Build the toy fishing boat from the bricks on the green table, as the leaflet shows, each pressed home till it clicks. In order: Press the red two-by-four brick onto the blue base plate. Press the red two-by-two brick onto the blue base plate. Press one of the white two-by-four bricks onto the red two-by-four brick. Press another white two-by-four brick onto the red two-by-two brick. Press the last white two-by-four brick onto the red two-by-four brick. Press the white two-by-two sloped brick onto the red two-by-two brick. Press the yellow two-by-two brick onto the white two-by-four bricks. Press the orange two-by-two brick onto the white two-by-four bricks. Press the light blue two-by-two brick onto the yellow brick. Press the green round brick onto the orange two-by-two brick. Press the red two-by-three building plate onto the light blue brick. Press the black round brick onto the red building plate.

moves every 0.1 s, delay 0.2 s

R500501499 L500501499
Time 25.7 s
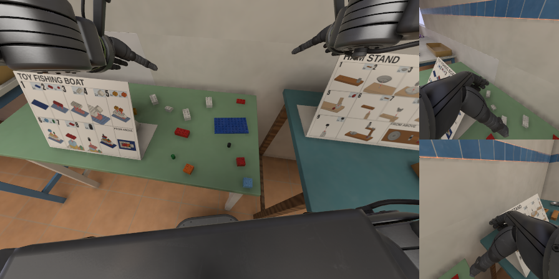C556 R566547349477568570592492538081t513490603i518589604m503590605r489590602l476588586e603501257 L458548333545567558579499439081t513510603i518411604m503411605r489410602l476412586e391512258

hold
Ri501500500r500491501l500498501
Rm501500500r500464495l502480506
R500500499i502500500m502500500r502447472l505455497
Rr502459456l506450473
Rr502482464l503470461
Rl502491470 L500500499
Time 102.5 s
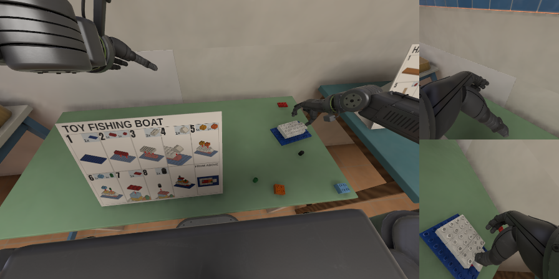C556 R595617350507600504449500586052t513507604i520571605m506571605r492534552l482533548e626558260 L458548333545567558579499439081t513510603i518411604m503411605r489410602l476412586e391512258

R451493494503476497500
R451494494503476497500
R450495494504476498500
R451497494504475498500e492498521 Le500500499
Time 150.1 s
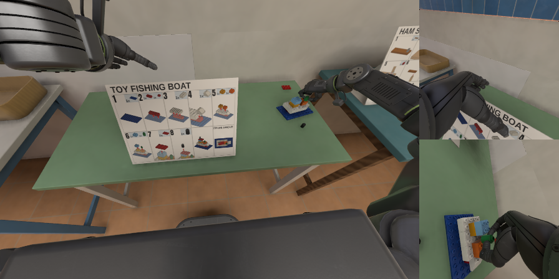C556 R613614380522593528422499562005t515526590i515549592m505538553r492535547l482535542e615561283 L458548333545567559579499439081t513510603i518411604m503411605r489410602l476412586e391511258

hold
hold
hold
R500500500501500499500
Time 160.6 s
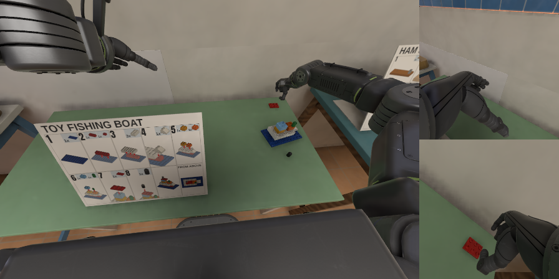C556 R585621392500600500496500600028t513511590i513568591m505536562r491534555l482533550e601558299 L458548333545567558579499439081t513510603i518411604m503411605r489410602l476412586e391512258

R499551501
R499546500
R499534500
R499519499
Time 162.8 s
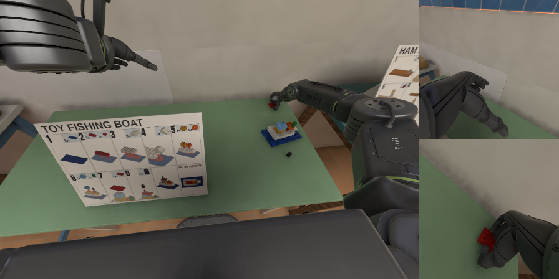C556 R585640393500600500495500600017t514518590i514559591m505536561r491534555l482533549e596568302 L458548333545567558579499439081t513510603i518411604m503411605r489410602l476412586e391512258

Rr500500498l501500498
Rt500504499m500500497r500500498
hold
Rm500500498r500500498l500500498
R500500500
R500497500
R499493499m500501499r500501499l500501499
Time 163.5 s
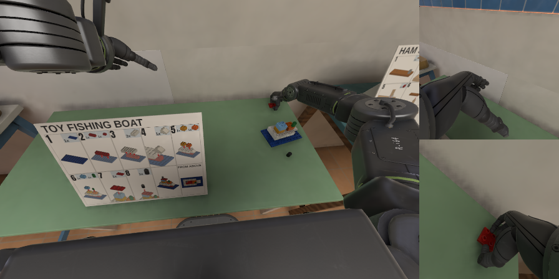C556 R585640393500600499495501600016t514519591i514559591m505536555r492534550l482533545e596568302 L458548333545567558579499439081t513510603i518411604m503411605r489410602l476412586e391512258

R499489499
R499486498
R498477493500498500500
R497467485500496500500
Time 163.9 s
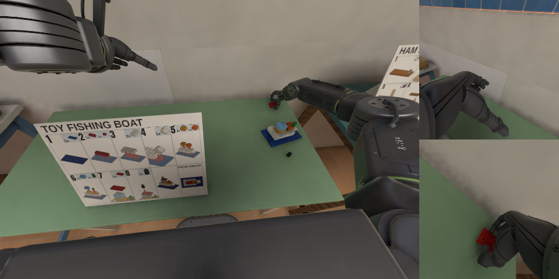C556 R585638393500600499495501600017t514519591i514559591m505537554r492535549l482534544e596567301 L458548333545567558579499439081t513510603i518411604m503411605r489410602l476412586e391512258

R495459472501494500500
R492457458500492500500
R489460446500490500500
R488466438500490501500e541481451 Le501499500
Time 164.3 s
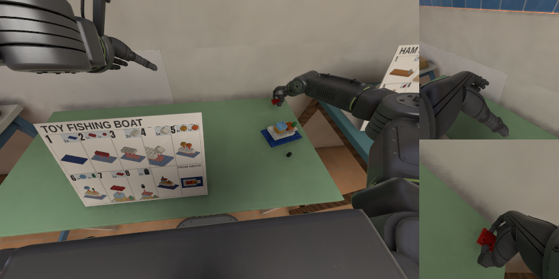C556 R584628388500600500491500600017t514519591i514559591m505537554r492535549l482534544e602562297 L458548333545567558579499439081t513510603i518411604m503411605r489410602l476412586e391512258

R487472432500490501500
R486478429499490501500
R485483428499489500500
R486485429499489500500
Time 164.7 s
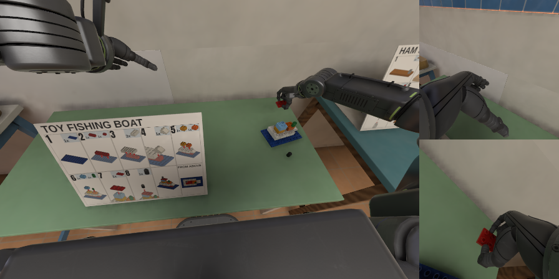C556 R581617370500600501481499598017t514519591i514559591m505537554r492535549l482534544e615556283 L458548333545567558579499439081t513510603i518411604m503411605r489410602l476412586e391512258

R488488438499491500500
R490489451499493501500
R493493469499495501500
R496496483
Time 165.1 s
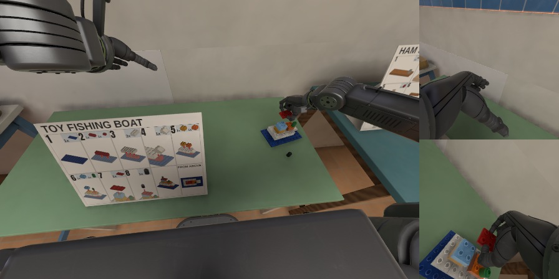C556 R577612347500600501470499595017t514519591i514559591m505537554r492535549l482534544e625556264 L458548333545567558579499439081t513510603i518411604m503411605r489410602l476412586e391512258

hold
hold
hold
R499501499
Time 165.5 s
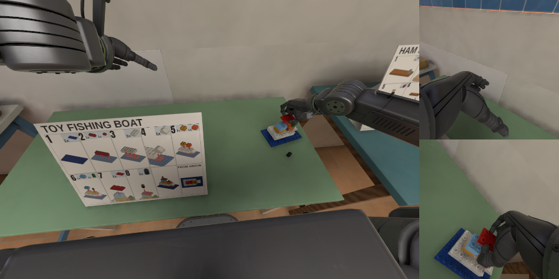C556 R576611343500600500467500594017t514519591i514559591m505537554r492535549l482534544e626556260 L458548333545567558579499439081t513510603i518411604m503411605r489410602l476412586e391512258

R499501499499501500500
R499502499496504500500
R499504498492507500500
R499511499493507500500
R499519499
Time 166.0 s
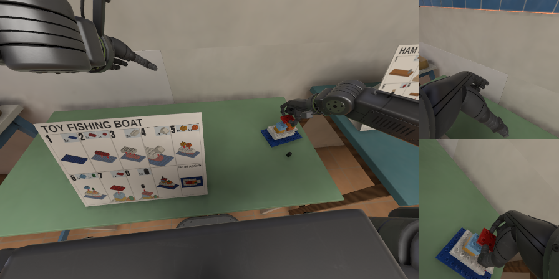C556 R576611343499600497470503595017t514519591i514559591m505537554r492535549l482534544e625556261 L458548333545567558579499439081t513510603i518411604m503411605r489410602l476412586e391512258

R499520499
R500517499
R500511499
R501506500
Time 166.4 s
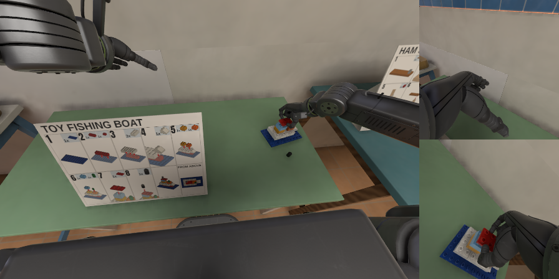C556 R576616343499600493474507596017t514519591i514559591m505537554r492535549l482534544e625556263 L458548333545567558579499439081t513510603i518411604m503411605r489410602l476412586e391512258

R500503501
R498503501
R497503500
R496503498
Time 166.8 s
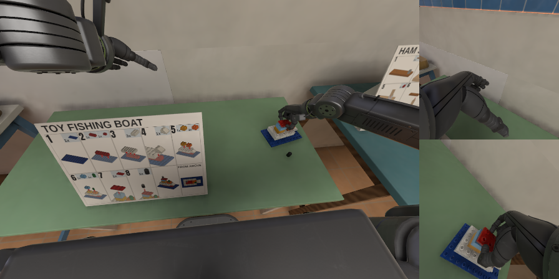C556 R576617343499600493474507596017t514519591i514559591m505537554r492535549l482534544e625557264 L458548333545567559579499439081t513510603i518411604m503411605r489410602l476412586e391512258

R498503496
R500503496
R502503498
R502503500
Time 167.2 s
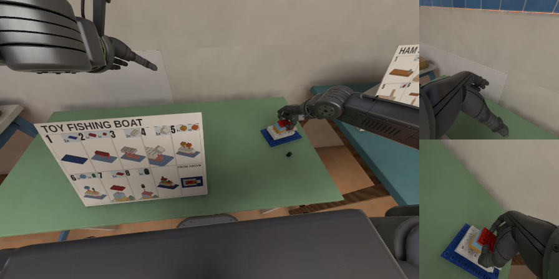C556 R575618343499600493474507596017t513519590i514559592m505537554r492535549l482534544e625557264 L458548333545567558579499439081t513510603i518411604m503411605r489410602l476412586e391512258

R501503500
R499503500
hold
hold
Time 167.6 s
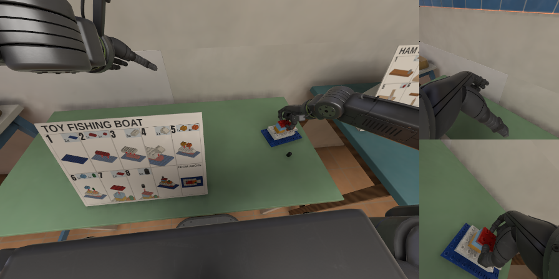C556 R576618343499600493474507596017t514519590i515559591m505537554r492535549l482534544e625557264 L458548333545567559579499439081t513510603i518411604m503411605r489410602l476412586e391512258

R499503499
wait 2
R499504499t501506498i501491497r500501500
R499506499t502511497i502487495
R500507499t502512496m500500499r500501499
R500507499i502486494l500501499
R500508499
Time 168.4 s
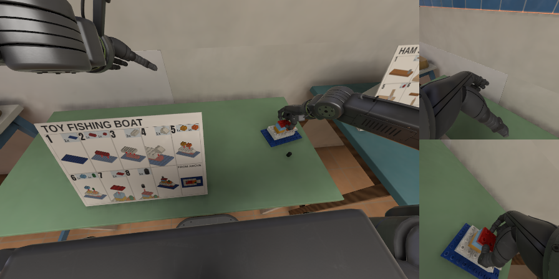C556 R576618343499600493474506596017t514519590i514559591m505537554r492536549l482534544e625557264 L458548333545567559579500439081t513510603i518411604m503411605r489410602l476412586e391512258

R499508500r500500499 L499501500
hold
R498506499
R499507498
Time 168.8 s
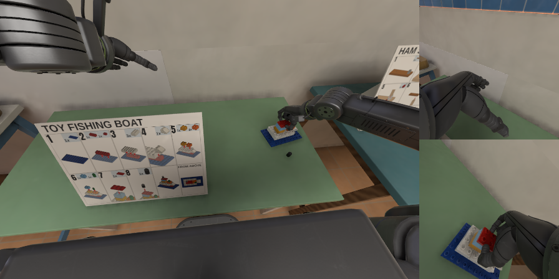C556 R576619343499600493474507596017t514519590i514559591m505537553r492536548l482535543e625557264 L458548333545567559579499439081t513510603i518411604m503411605r489410602l476412586e391512258

hold
R500508498
hold
R500507499
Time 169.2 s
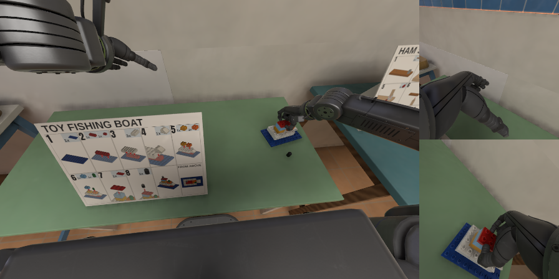C556 R576619343499600493474506596017t514519589i514559591m505537553r492536547l482535543e625557264 L458548333545567559579500439081t513510603i518411604m503411605r489410602l476412586e391512258

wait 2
R499503500t500506500i501493498
R499500499t499500500i500499500
R499499500t500499500i500501500
R499498500t500498500i500502500
Rt500497500i500503500
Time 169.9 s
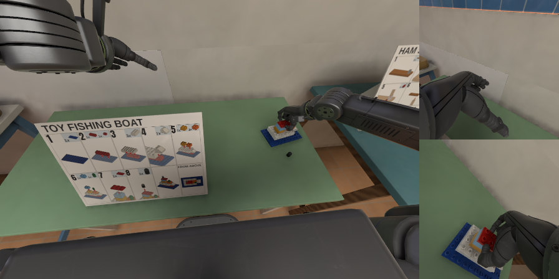C556 R576619343499600493474507596017t514519589i514559591m505537553r492536547l482535543e625557264 L458548333545567559579499439081t513510603i518411604m503411605r489410602l476412586e391512258

R500496499t500497500i500503500
R501488499500499499500t499496501i499505500m500499504r500500501l501498502
R503481498500496498500t499496501m500499506r500498505l501498503
R509483497502491497500m500499506r500499504l500499505
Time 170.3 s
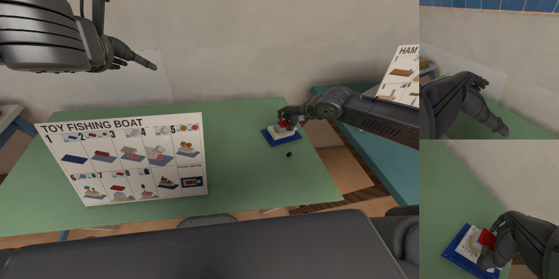C556 R576618343499600493474507596021t514516589i514563591m505537553r492536547l482535543e625557264 L458548333545567558579499439081t513510603i518411604m503411605r489410602l476412586e391512258

R516491496503485495500m500500505l500499504
R520499493504481494500r500500502
R521503489505479493500
R520505484505478493500r500500502l500500501
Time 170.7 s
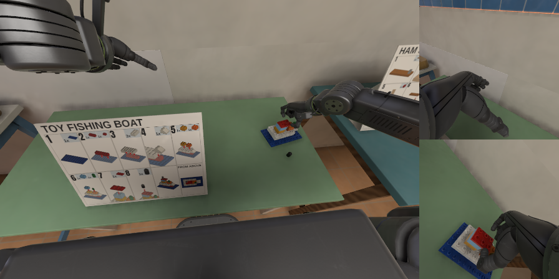C556 R578613342502600494467506594026t513512590i513566591m505536560r492535552l482533548e626556261 L458548333545567558579499439081t513510603i518411604m503411605r489410602l476412586e391512258

R518506481506478493500l500500501
R514508478506478494500r500500502l500500501
R511509477506478494500
R508510475506478495500
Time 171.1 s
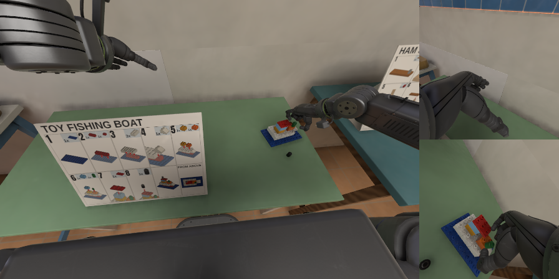C556 R585614339511599501447505584027t513512590i513566591m505536562r492534554l482533549e627557254 L458548333545567558579499439081t513510603i518411604m503411605r489410602l476412586e390512258

R505510474507478495500
R501512474507478495500
R497513475507478496500
R494514476507478496500
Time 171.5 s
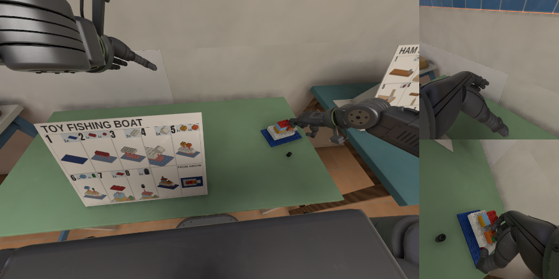C556 R588617332515598511428503569027t513512590i513566591m505536562r492534555l482532550e628558246 L458548333545567558579499439081t513510603i518411604m503411605r489410602l476412586e390512258

R492515478508478497500e499504482
R489517479508478497500
R488517482508478498500
R488515485507481498500
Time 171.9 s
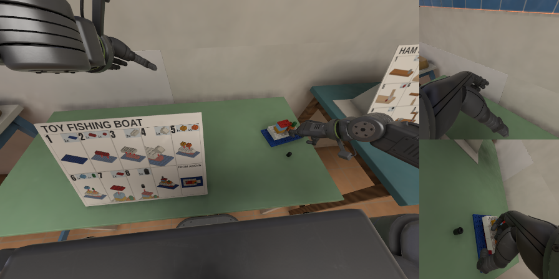C556 R588621324516596522414502551027t513512590i513566591m505536562r492534555l482532550e628558239 L458548333545567558579499439081t513510603i518411604m503411605r489410602l476412586e390512258

R489512489505485499500
R493508493504490500500
R496504496502495500500
hold
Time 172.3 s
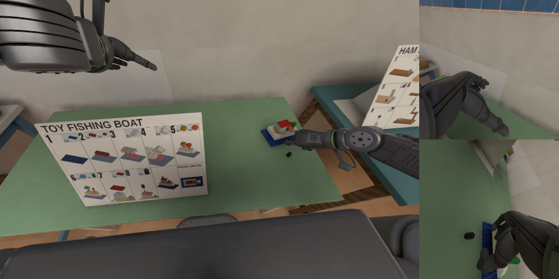C556 R584626320512594533405501531027t513512590i513566591m505536562r492534555l482532550e628559236 L458548333545567558579499439081t513510603i518411604m503411605r489410602l476412586e390512258

hold
R499501500
hold
R499502500t500502500i500497500
R498507499t501504500i501495500
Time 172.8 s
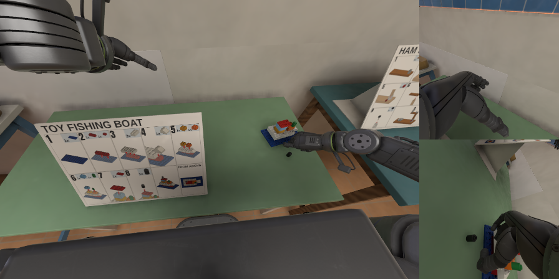C556 R583627319510593535404500527027t513512590i513566591m505536562r492534555l482532550e628559236 L458548333545567558579499439081t513510603i518411604m503411605r489410602l476412586e391512258

R497515499i501495500
R497524499t501503500i501496500
R498530498i500497500
R499527499t500502500
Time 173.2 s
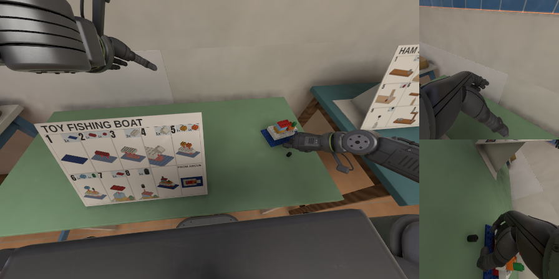C556 R583628319510593535404500527021t514515590i514562591m505536562r492534555l482532550e628559237 L458548333545567558579499439081t513510603i518411604m503411605r489410602l476412586e391512258

R499520499t500502500
Rt499501500i500498500
R499505499t500504499i501495498m500500499r500500499l500501499
Rt500501500i500501500m500500501r500499500l501500500
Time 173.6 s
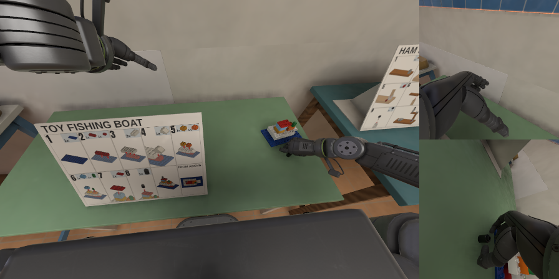C556 R582637319510593535404500527017t514518590i514559591m505536562r492534555l482532550e628559241 L458548333545567558579499439081t513510603i518411604m503411605r489410602l476412586e390512258

hold
Rl500500501
hold
hold
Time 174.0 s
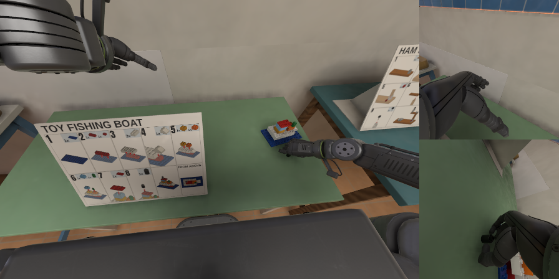C556 R582638319510593535404500527015t514520590i514559591m505536562r492534555l482533550e628559242 L458548333545567558579499439081t513510603i518411604m503411605r489410602l476412586e391512258

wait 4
Rt501505500i501495500
hold
Ri500495500
Ri500495500
Rt500501500i500495500
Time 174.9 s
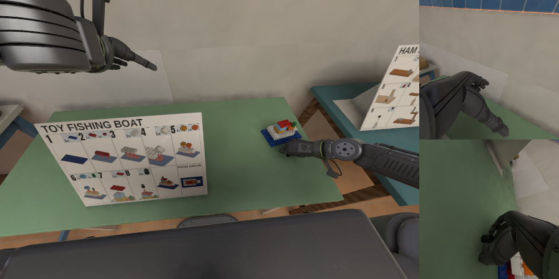C556 R582638319510593535404500527011t514523590i515556591m505536563r492533555l482533550e628559242 L458548333545567558579499439081t513510603i518411604m503411605r489410602l476412586e391512258

Rt500502500i501495500
Rt500503500i501495500
Rt500501499i500498499m500500499
Rt500504498i500496497m500500498r500501498l500500498
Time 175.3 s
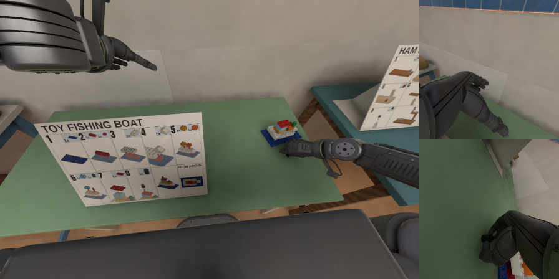C556 R582638319510593535404500527006t515525591i515550592m505536563r492533555l482533550e628559242 L458548333545567558579499439081t513510603i518411604m503411605r489410602l476412586e391512258

Rt501507496i501493495m500500497r500500497l501500498
R498493500500499500500m500500497l501500498
R498478501t501508497i501492497m500500497r500500498l501500498
R496462506500498500500m500500497r500500498
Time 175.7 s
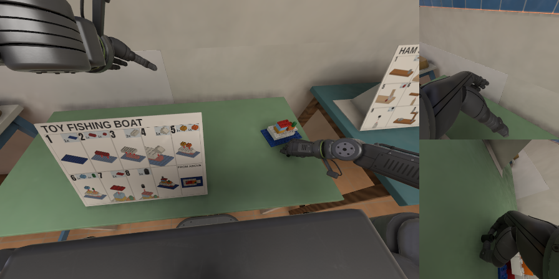C556 R582638319510593535404500527005t515526590i515549591m506536560r492534553l482533548e628559242 L458548333545567558579499439081t513510603i518411604m503411605r489410602l476412586e390512258

R495448511500498500500r500500498l500500498
R491443520500497500500m500500497r500500498l500500498
R488444530500497500500
R483454541500497500500m500500497r500500498l500501498
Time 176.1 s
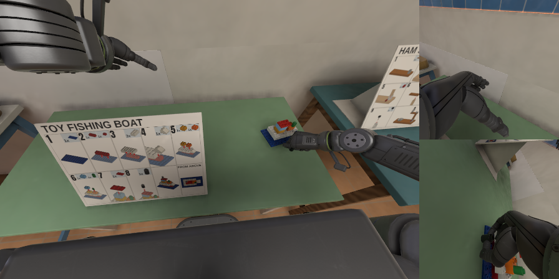C556 R581626321509593535403500525004t515526590i515549592m506536557r492534551l482533546e628559239 L458548333545567558579499439081t513510603i518411604m503411605r489410602l476412586e391512258

R479469551500497500500
R478482553500497500500
R480490547m500501499r499501499l500501499
R485494535
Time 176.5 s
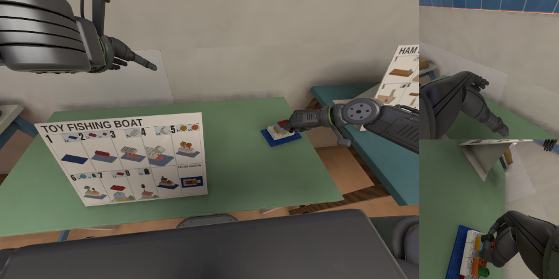C556 R577612334508593535402500522004t515526590i515549592m506536554r492533548l482534544e628558248 L458548333545567559579500439081t513510603i518411604m503411605r489410602l476412586e391512258

hold
hold
Ri502492496r500501499
hold
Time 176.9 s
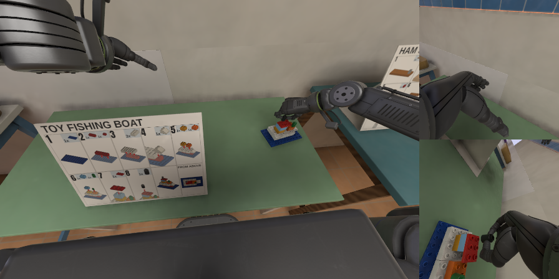C556 R572610345507593535402500520005t515526590i515549592m506537553r491534548l482535543e625557262 L458548333545567558579499439081t513510603i518411604m503411605r489410602l476412586e391512258

hold
R500507501499500500500
R500512502497500500500
R500514502
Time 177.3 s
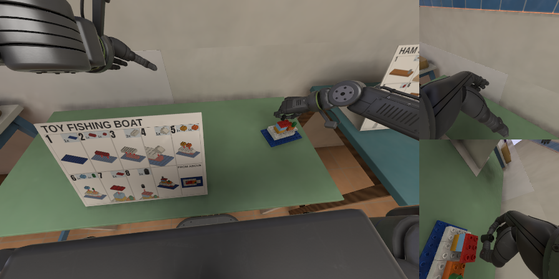C556 R572610345507593535402500520005t515526590i516549592m506537553r492535547l482535543e625557263 L458548333545567558579499439081t513510603i518411604m503411605r489410602l476412586e391512258

R500512501
R500508500
hold
Re499496502 Le501499500
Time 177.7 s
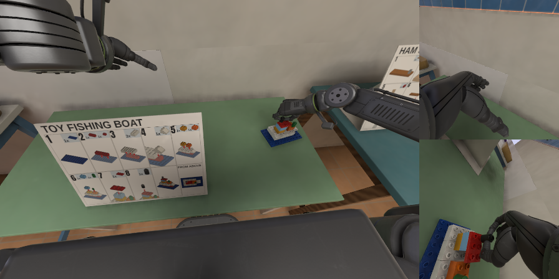C556 R572614346507594533402501520005t515526590i516549592m506537553r492535547l482535543e624557265 L458548333545567558579499439081t513510603i518411604m503411605r489410602l476412586e391512258

R498502500
R498502499
R498502498
R499501497
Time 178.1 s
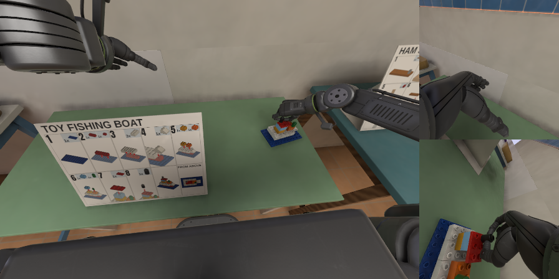C556 R572614346507594533402500520005t514526590i516549592m506537553r492535547l482535543e624556265 L458548333545567558579499439081t513510603i518411604m503411605r489410602l476412586e391512258

R500501497
R501501499
R501501500
R500502501t502508497r500501500
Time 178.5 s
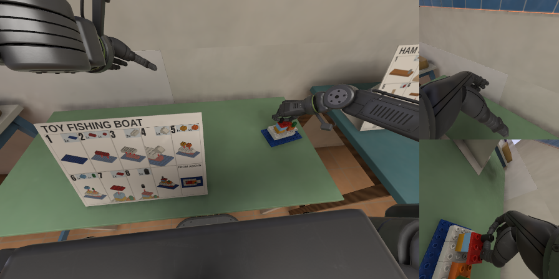C556 R572615346507594533402501521005t514526590i516549592m506537553r492535547l482535543e624556265 L458548333545567558579499439081t513510603i518411604m503411605r489410602l476412586e391512258

R499504500
R499505500
R499506499
R499506499
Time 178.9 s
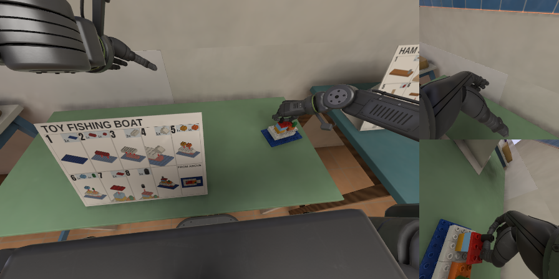C556 R572615346507594533402501520005t515526590i516549592m506537553r492536547l482535543e624556265 L458548333545567558579499439081t513510603i518411604m503411605r489410602l476412586e391512258

R499506499
R499506500
R499506501
hold
